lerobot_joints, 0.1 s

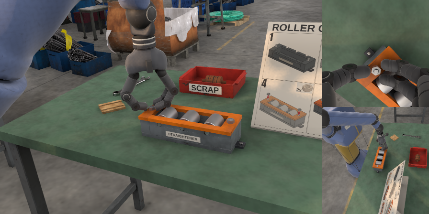R joints 138 23 -132 124 -51 26 -143, 619 -94 919, 0 0 -100, 84 -55 0, 17, tips 0 -21 158, 15 19 160, -15 18 160. Torso joints 513. Base. Camera 63 -713 1306, 63 65 -42, 69 -72 -8
{"j1.pos": 138.2, "j2.pos": 23.3, "j3.pos": -131.8, "j4.pos": 123.8, "j5.pos": -50.8, "j6.pos": 26.3, "j7.pos": -143.5, "grip.pos": 11, "thumb_x.pos": 0.0, "thumb_y.pos": -20.5, "thumb_z.pos": 158.3, "index_x.pos": 15.2, "index_y.pos": 19.0, "index_z.pos": 160.2, "middle_x.pos": -15.2, "middle_y.pos": 18.2, "middle_z.pos": 159.9, "t1.pos": 513.3, "forward.pos": 0.0, "left.pos": 0.0, "turn_left.pos": 0.0}

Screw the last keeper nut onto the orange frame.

{"j1.pos": 138.2, "j2.pos": 23.4, "j3.pos": -131.9, "j4.pos": 123.9, "j5.pos": -50.8, "j6.pos": 26.3, "j7.pos": -143.6, "grip.pos": 11, "thumb_x.pos": 0.0, "thumb_y.pos": -20.9, "thumb_z.pos": 158.2, "index_x.pos": 15.2, "index_y.pos": 18.9, "index_z.pos": 160.2, "middle_x.pos": -15.2, "middle_y.pos": 18.3, "middle_z.pos": 159.9, "t1.pos": 513.3, "forward.pos": 0.0, "left.pos": 0.0, "turn_left.pos": 0.0}
